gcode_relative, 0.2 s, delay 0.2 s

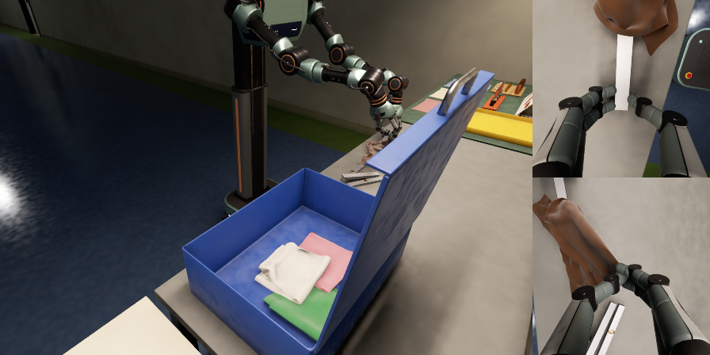R 730 -90 960, 32 37 -87, 94 -1 34, 0, tips 0 0 145, 12 0 146, -12 7 145. L 633 163 842, 7 -13 -99, -99 -11 -5, 14, tips 0 17 145, 12 -14 147, -12 -14 146. Base. Camera 1109 -1222 1458, -56 63 -54, 74 67 0

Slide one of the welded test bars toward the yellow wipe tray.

T2 G91 G1 X-0.8 Y10.8 Z0.5 A0.0 B0.0 C0.0 S0.0
